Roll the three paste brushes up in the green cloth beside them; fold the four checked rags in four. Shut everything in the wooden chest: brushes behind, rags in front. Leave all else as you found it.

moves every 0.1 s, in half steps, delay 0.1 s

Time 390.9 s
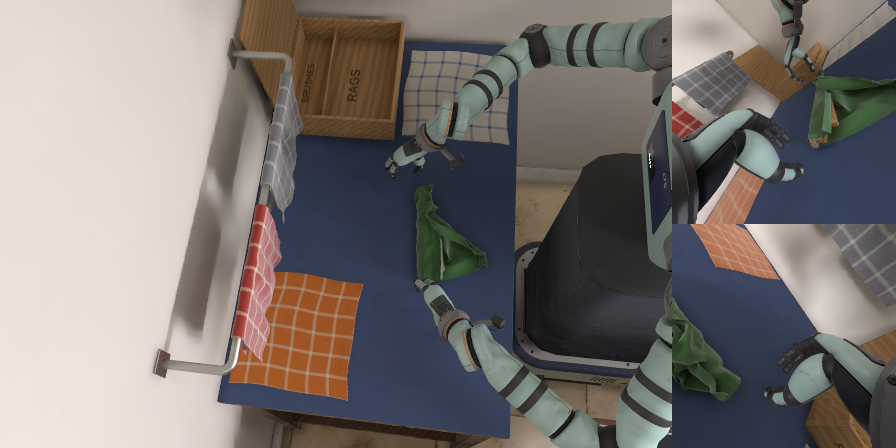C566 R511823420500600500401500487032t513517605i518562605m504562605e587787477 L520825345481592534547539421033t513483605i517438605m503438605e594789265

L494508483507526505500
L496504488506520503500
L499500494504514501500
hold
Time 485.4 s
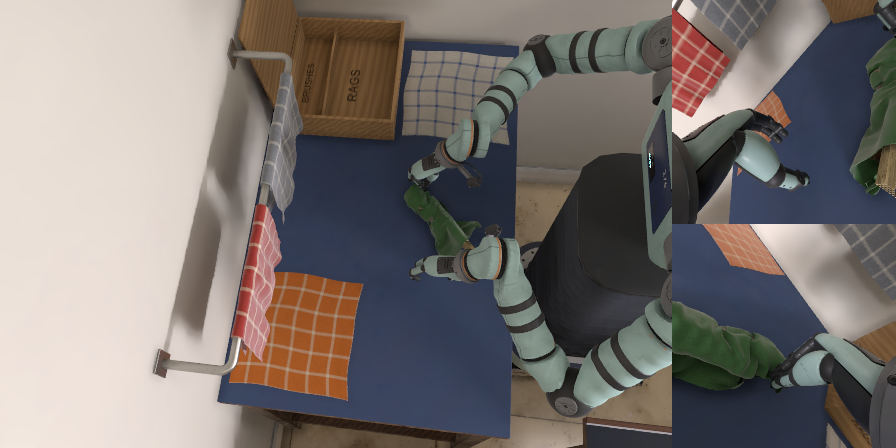C566 R521828414500600500400500495000t510532606i518539604m503544607e590793474 L524815354495600501599506488055t512494605i518427605m503427605e583804293

hold
hold
hold
hold
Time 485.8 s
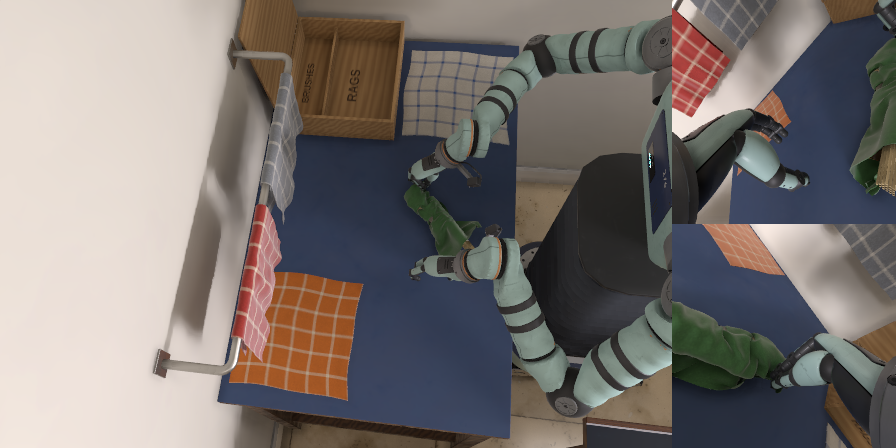C566 R521828414500600500400500495000t510532606i518539604m503544607e590793474 L524815354495600501599506488055t512494605i518427605m503427605e583804293

hold
hold
hold
hold
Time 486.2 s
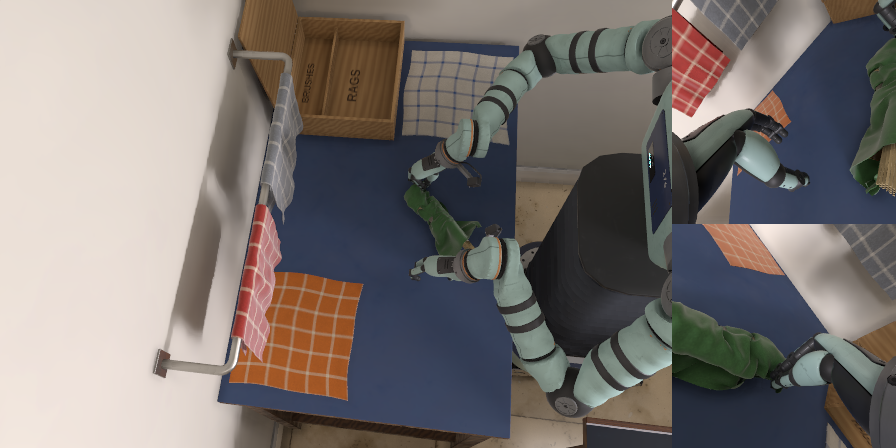C566 R521828414500600500400500495000t510532606i518539604m503544607e590793474 L524815354495600501599506488055t512494605i518427605m503427605e583804293

hold
hold
hold
hold
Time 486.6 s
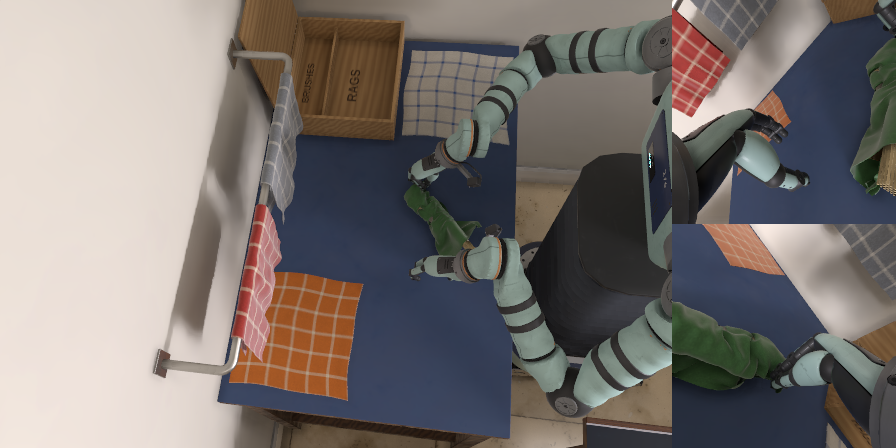C566 R521828414500600500400500495000t510532606i518539604m503544607e590793474 L524815354495600501599506488055t512494605i518427605m503427605e583804293

hold
hold
hold
hold
hold
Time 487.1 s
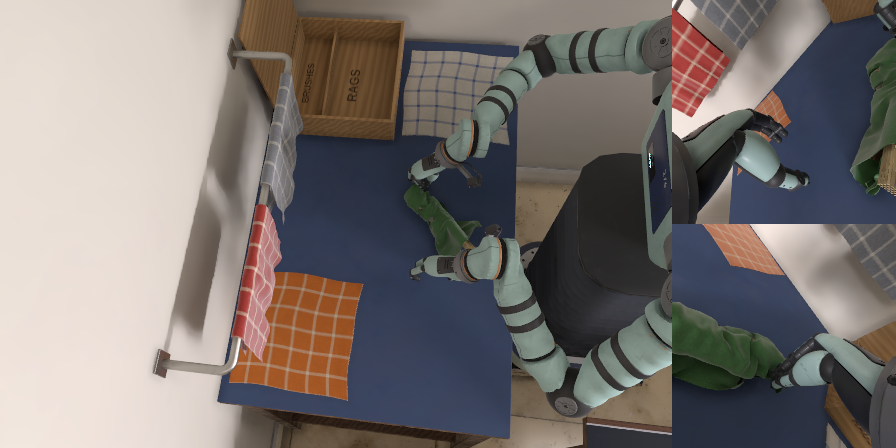C566 R521828414500600500400500495000t510532606i518539604m503544607e590793474 L524815354495600501599506488055t512494605i518427605m503427605e583804293

hold
hold
hold
hold
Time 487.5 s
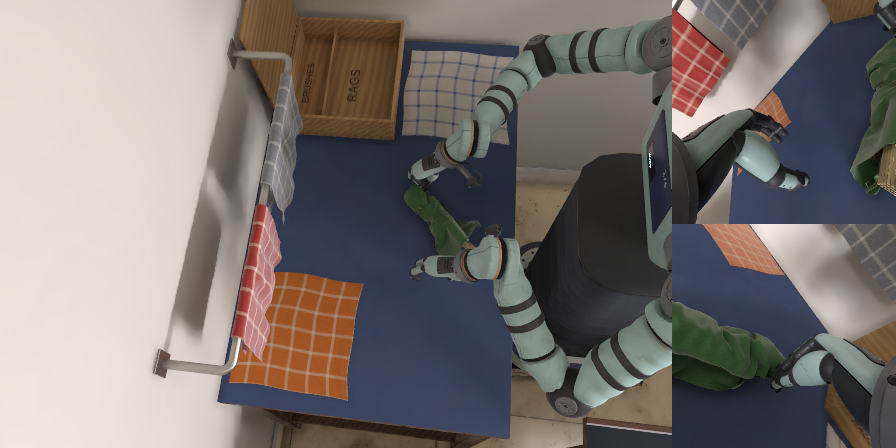C566 R521828414500600500400500495000t510532606i518539604m503544607e590793474 L524815354495600501599506488055t512494605i518427605m503427605e583804293

hold
hold
hold
hold
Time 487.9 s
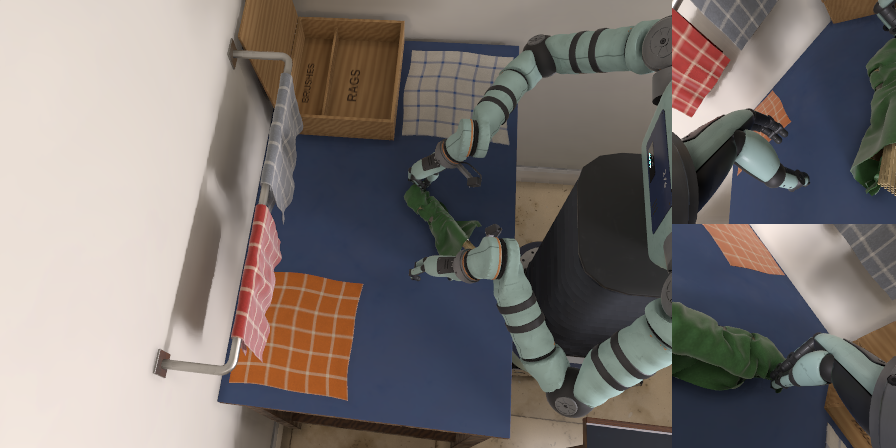C566 R521828414500600500400500495000t510532606i518539604m503544607e590793474 L524815354495600501599506488055t512494605i518427605m503427605e583804293

hold
hold
hold
hold
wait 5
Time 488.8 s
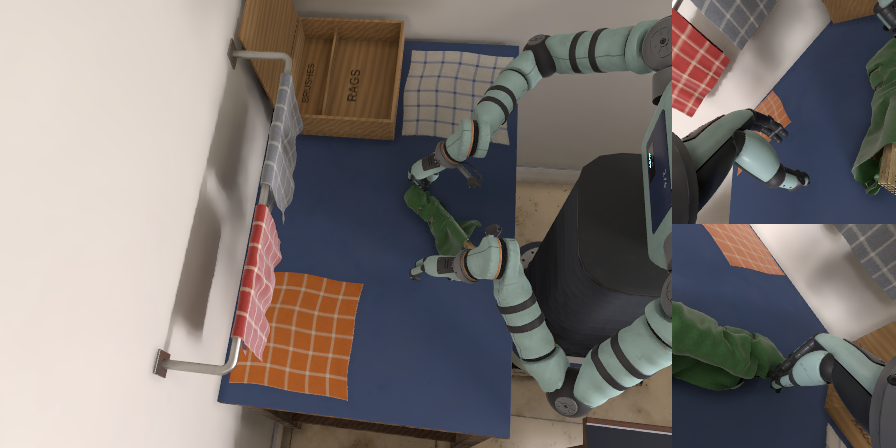C566 R521828414500600500400500495000t510532606i518539604m503544607e590793474 L524815354495600501599506488055t512494605i518427605m503427605e583804293

hold
hold
hold
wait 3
L508492499500498498500t500494500i500505500m500505500
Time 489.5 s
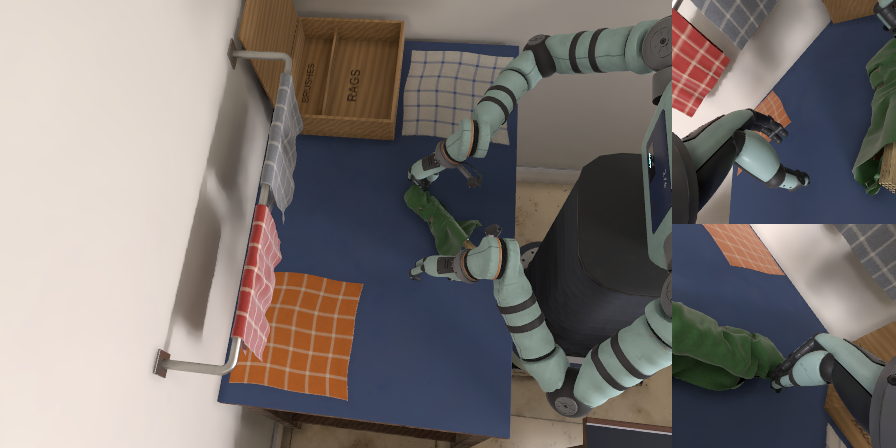C566 R521828414500600500400500495000t510532606i518539604m503544607e590793474 L524815354495600501599506488055t512494605i518427605m503427605e583804293

L514486500499492494500
L522478499499486490500i500505500m500505500
L528470500500480486500i500502500m500501500
L535468504500476484500t501493500i500505500m500502500e492514560
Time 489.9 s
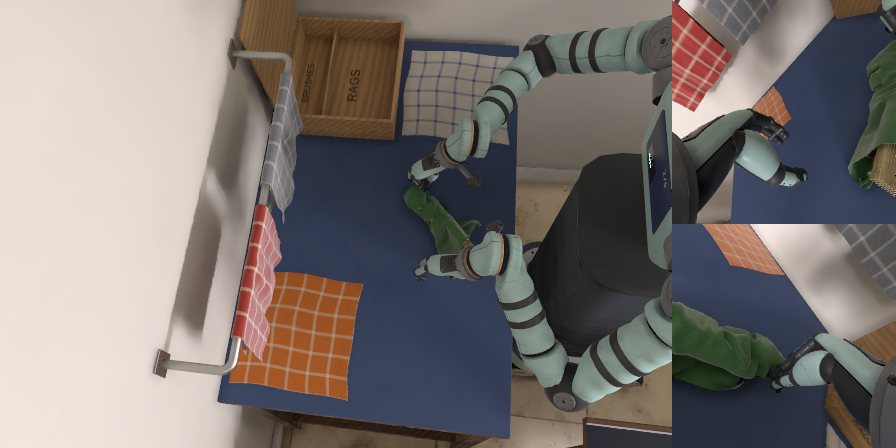C566 R521828414500600500400500495000t510532606i518539604m503544607e590793474 L528811354502600501600498498044t512489605i518432605m503432605e583806299

L536468510500476484500t500499500i500501500e467486528
L533472520500476488500t500494499i500505499m500504499e426430471
L534482526500476488500t500502500i500499500m500501500e403388448
L534492530500476486500e409382467
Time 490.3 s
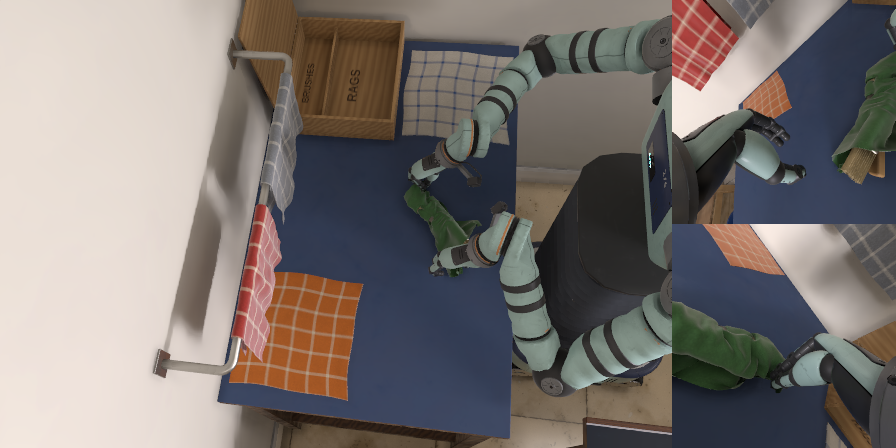C566 R521828414500600500400500495000t510532606i518539604m503544607e590793474 L535806358510599503598490514037t513484604i518436605m503434605e570794297

L533496536500476488500e425396498
L531500538502478488500t500502500m500499500e444416517
L527504535503482490500e459436523
L517508526501486494500e477464521
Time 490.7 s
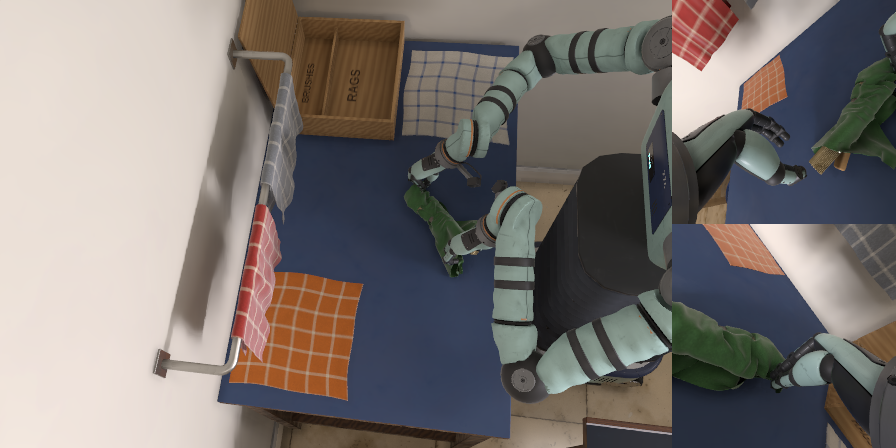C566 R521828414500600500400500495000t510532606i518539604m503544607e590793474 L542807366517598506594482530041t513487605i518434605m503434605e556774299

L510514519501492496500e492490517
L505518511e501508510
L501520508e505518507
L501520508e505518507
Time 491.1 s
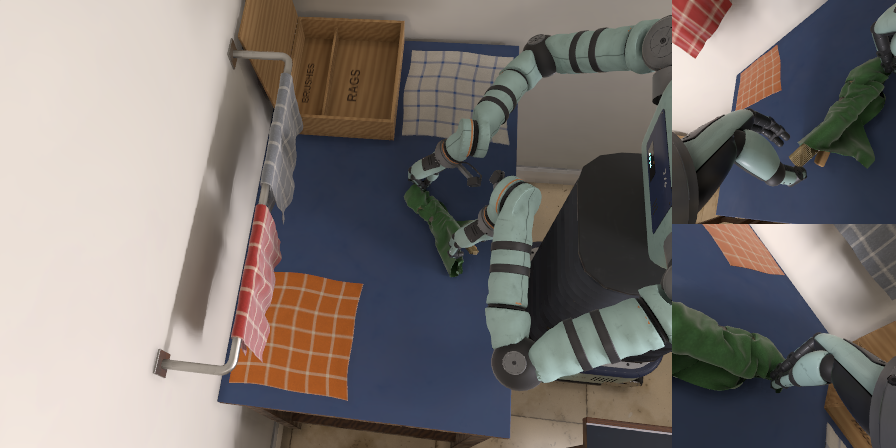C566 R521828414500600500400500495000t510532606i518539604m503544607e590793474 L543811370519598507591480535042t513488604i518434605m503433605e555774301

L499518508e505514505
L501514506e502508504
L502506504e500502502
hold
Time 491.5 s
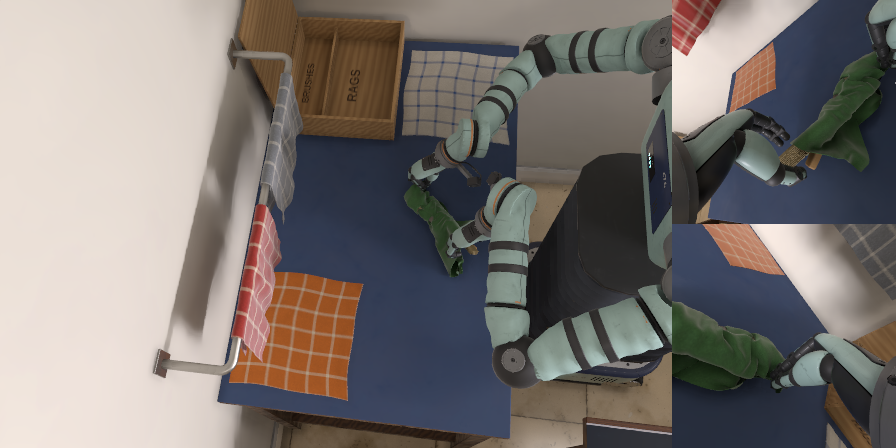C566 R521828414500600500400500495000t510532606i518539604m503544607e590793474 L543815371519598507591479535042t513488604i518434605m503433605e555775302

L500498500
hold
hold
hold
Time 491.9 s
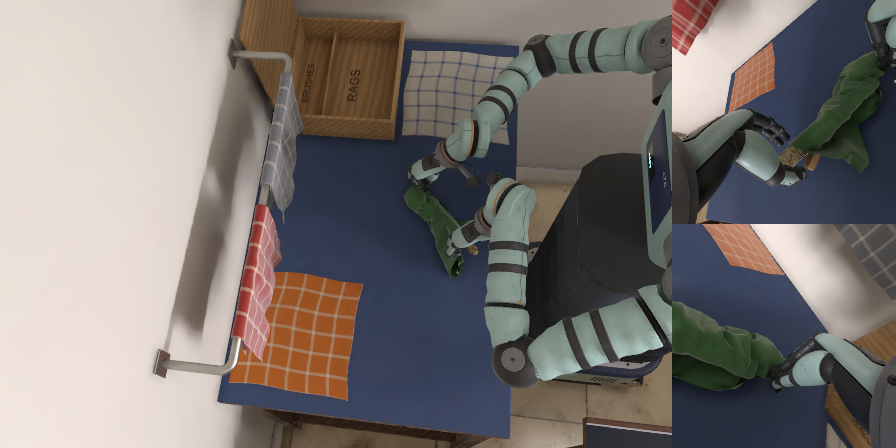C566 R521828414500600500400500495000t510532606i518539604m503544607e590793474 L542815371519598507591479535042t513488604i518434605m503433605e556775302

hold
hold
hold
hold
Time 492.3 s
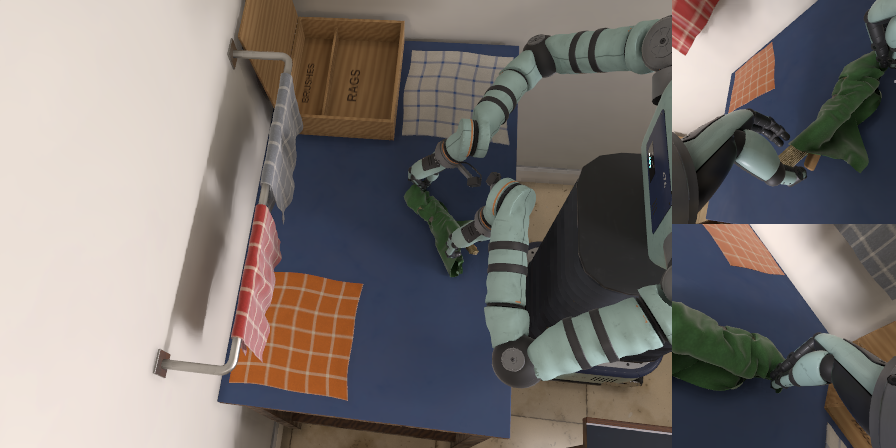C566 R521828414500600500400500495000t510532606i518539604m503544607e590793474 L542815371519598507591479535042t513488604i518434605m503433605e556775302

hold
hold
hold
hold
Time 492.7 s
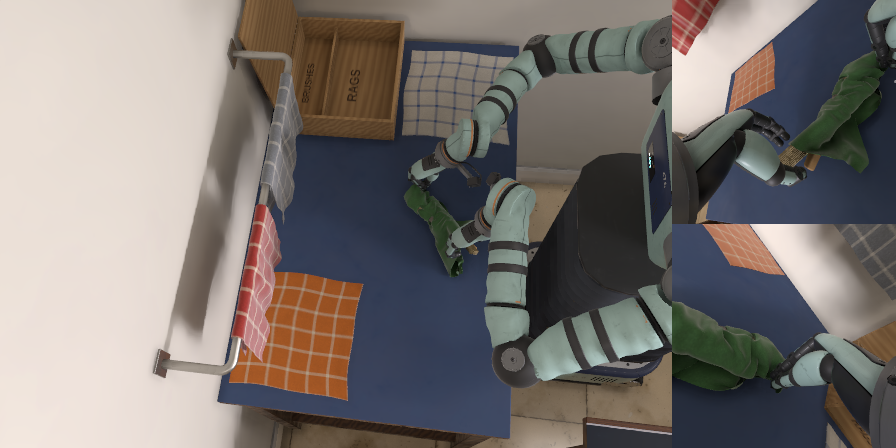C566 R521828414500600500400500495000t510532606i518539604m503544607e590793474 L542815371519598507591479535042t513488604i518434605m503433605e556775302

hold
hold
hold
hold
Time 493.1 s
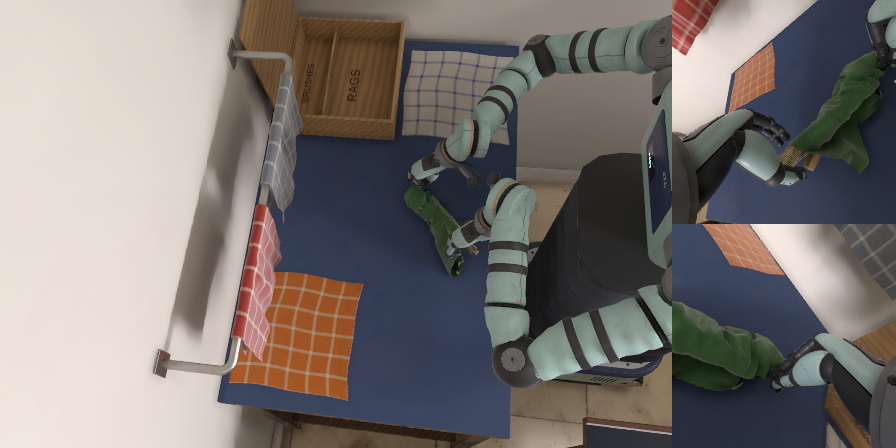C566 R521828414500600500400500495000t510532606i518539604m503544607e590793474 L542815371519598507591479535042t513488604i518434605m503433605e556775302

hold
hold
hold
hold
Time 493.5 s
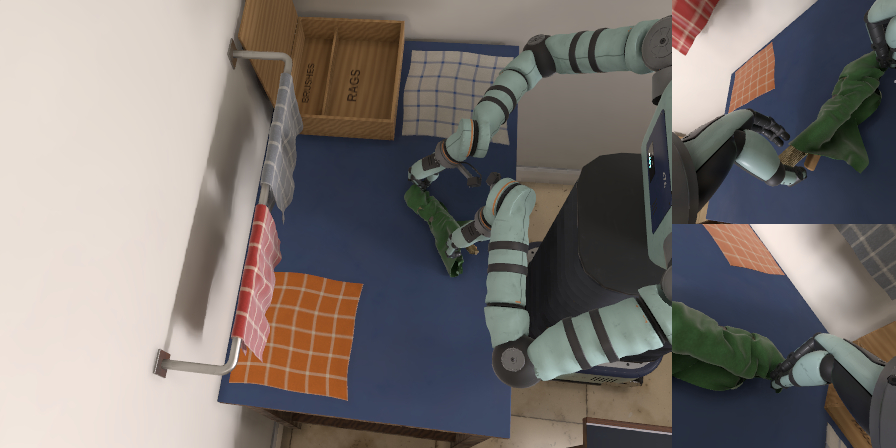C566 R521828414500600500400500495000t510532606i518539604m503544607e590793474 L542815371519598507591479535042t513488604i518434605m503433605e556775302

hold
hold
hold
hold
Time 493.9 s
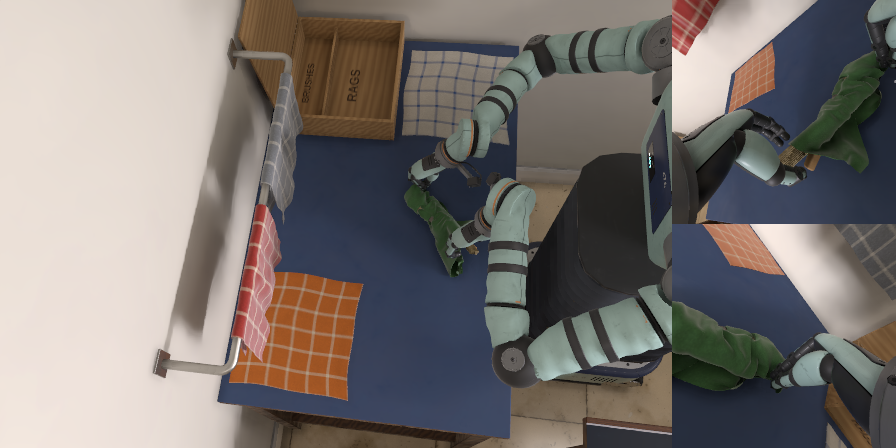C566 R521828414500600500400500495000t510532606i518539604m503544607e590793474 L542815371519598507591479535042t513488604i518434605m503433605e556775302

hold
hold
hold
hold
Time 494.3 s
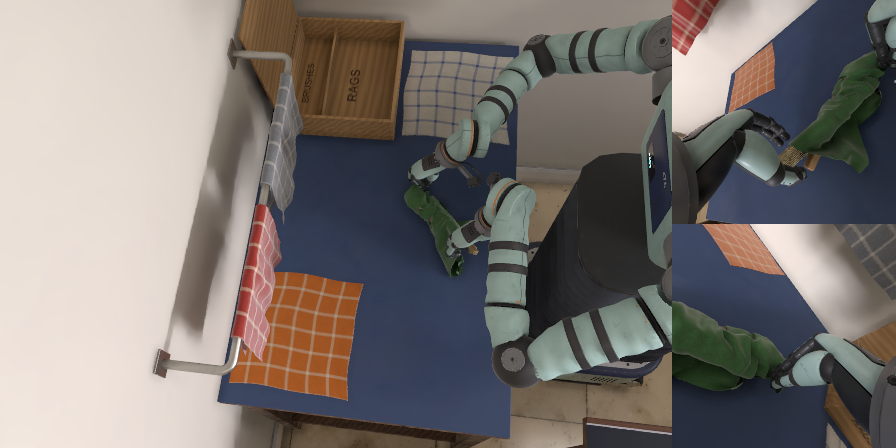C566 R521828414500600500400500495000t510532606i518539604m503544607e590793474 L542815371519598507591479535042t513488604i518434605m503433605e556775302

hold
hold
hold
hold
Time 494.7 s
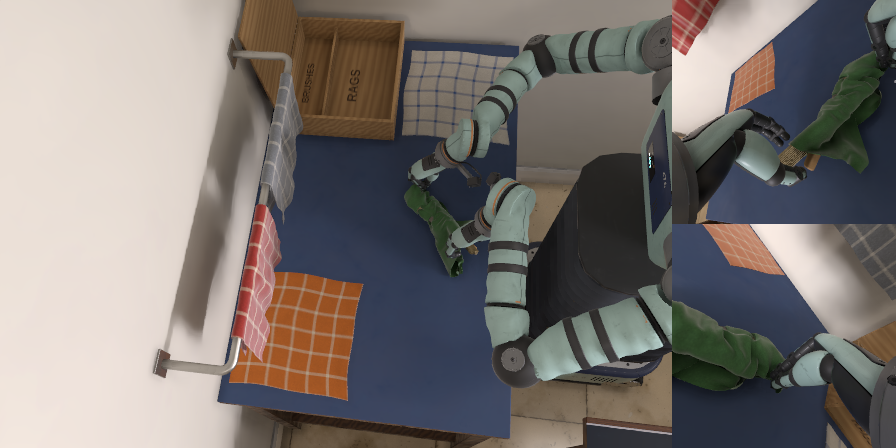C566 R521828414500600500400500495000t510532606i518539604m503544607e590793474 L542815371519598507591479535042t513488604i518434605m503433605e556775302

hold
hold
hold
hold
